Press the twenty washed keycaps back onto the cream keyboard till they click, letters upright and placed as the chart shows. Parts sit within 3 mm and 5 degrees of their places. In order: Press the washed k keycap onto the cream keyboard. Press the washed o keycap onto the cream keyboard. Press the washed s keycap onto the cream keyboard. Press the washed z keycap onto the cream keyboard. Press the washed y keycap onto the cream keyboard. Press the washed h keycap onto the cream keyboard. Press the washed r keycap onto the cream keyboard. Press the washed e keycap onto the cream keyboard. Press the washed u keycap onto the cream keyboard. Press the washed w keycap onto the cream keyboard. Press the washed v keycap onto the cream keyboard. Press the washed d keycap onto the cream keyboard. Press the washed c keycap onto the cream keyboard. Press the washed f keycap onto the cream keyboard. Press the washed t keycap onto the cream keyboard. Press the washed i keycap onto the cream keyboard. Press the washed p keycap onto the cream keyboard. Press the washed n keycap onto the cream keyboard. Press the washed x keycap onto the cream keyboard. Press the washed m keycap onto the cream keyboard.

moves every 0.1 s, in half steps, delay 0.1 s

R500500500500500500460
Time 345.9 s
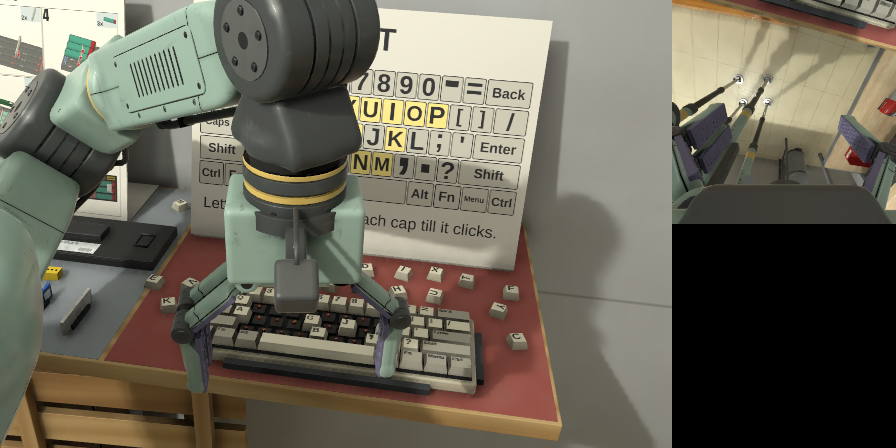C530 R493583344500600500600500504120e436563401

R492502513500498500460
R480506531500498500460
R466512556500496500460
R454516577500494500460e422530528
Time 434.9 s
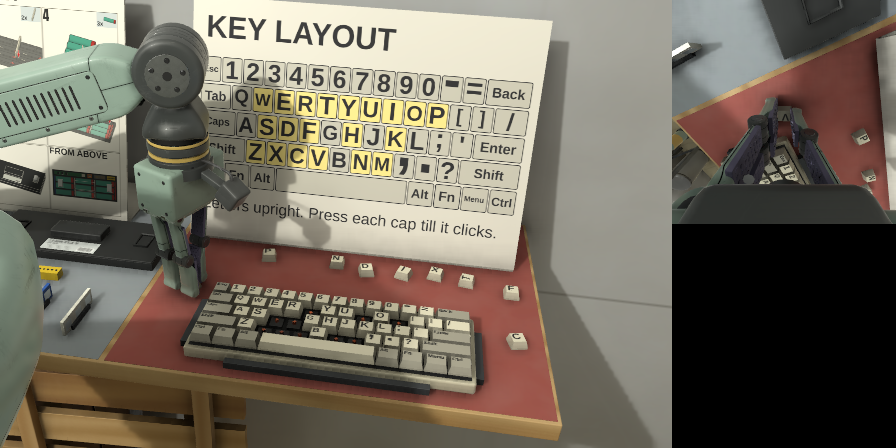C530 R460610414500600501555500584015e375577400

hold
hold
R500472500
R502446499500498500500
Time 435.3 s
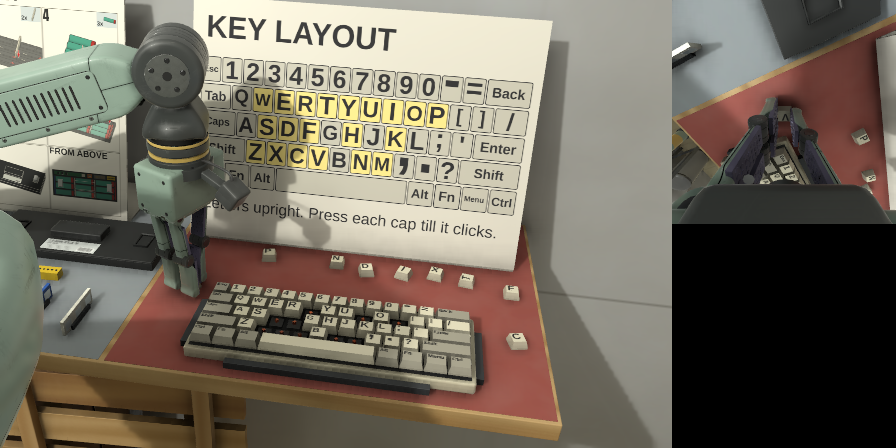C530 R460608414500600500555500584014e375576400

R509444491500482500500
R520458483500464500500
R533478474500444500500
R545492466500426500500e529460492
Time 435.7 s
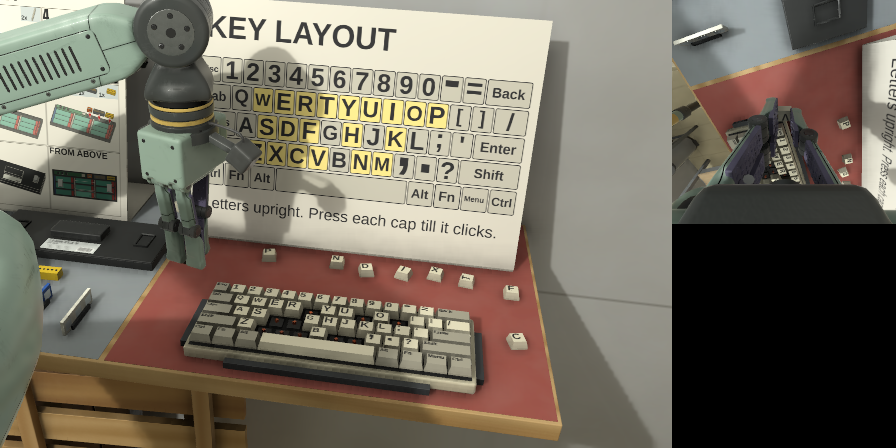C530 R464599411500600501532500595014e380566397

R552500459499410498500e540482508
R557500455499402498500e549500521
R555500454500402500500e553506524
R557500452500400500500e555494515
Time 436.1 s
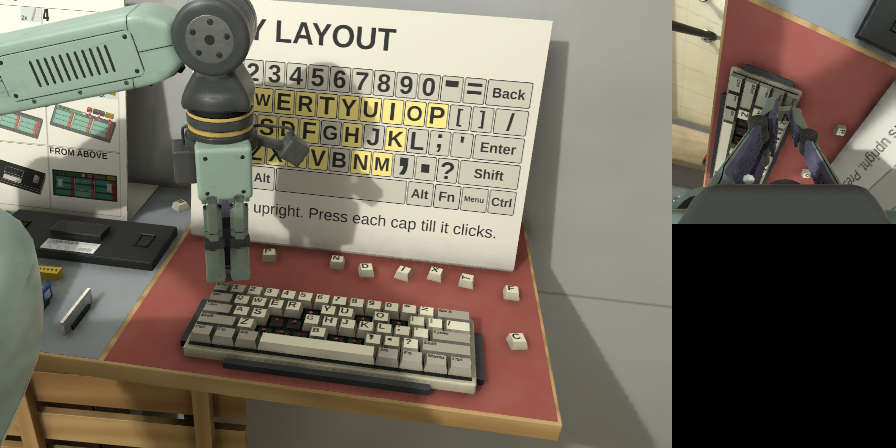C530 R476599402499600500464500593014e390564400

R558500454499400498500e555494512
R557500455499400498500e556500514
R552502459500408500500e556504514
R542502466500424500500e547504511
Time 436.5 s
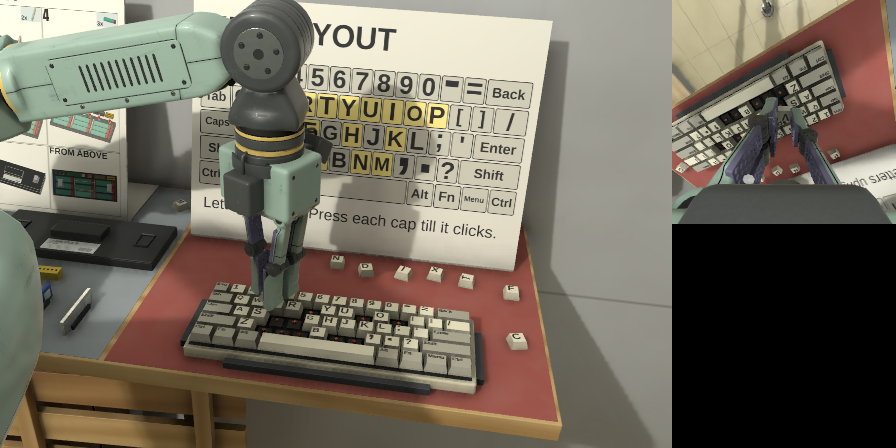C530 R488599392499600500412499547014e402563403

R532508475502442499500e535508512
R522516482502460499500e519506506
R510520490499480498500
R505518497
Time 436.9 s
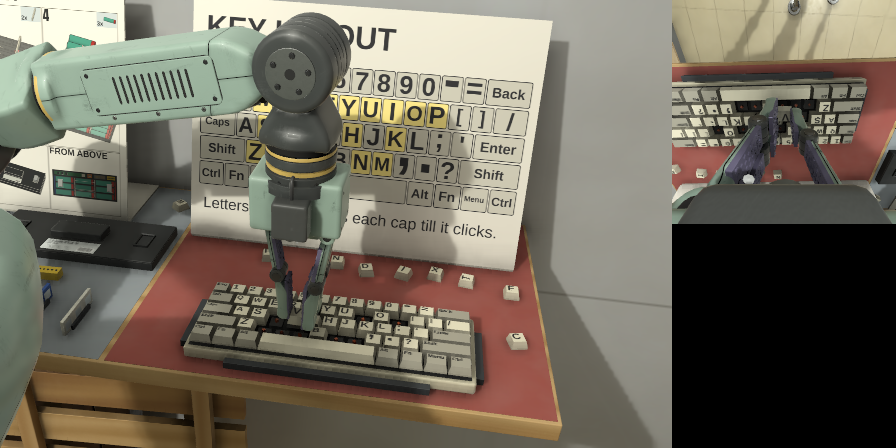C530 R493601388500600500402500517014e407564404

R500510500
R500504500500500500500
hold
hold
R500504500
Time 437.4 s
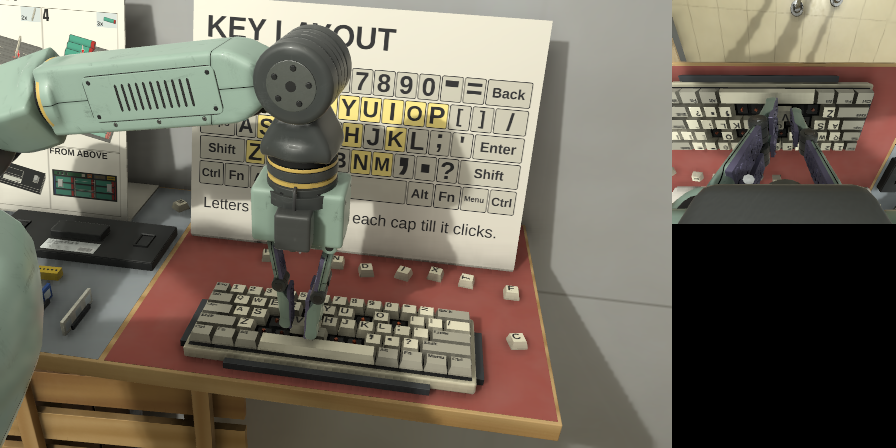C530 R493603388500600500401500517014e407565405

R498506501
R498508501
R500506500
R500504500
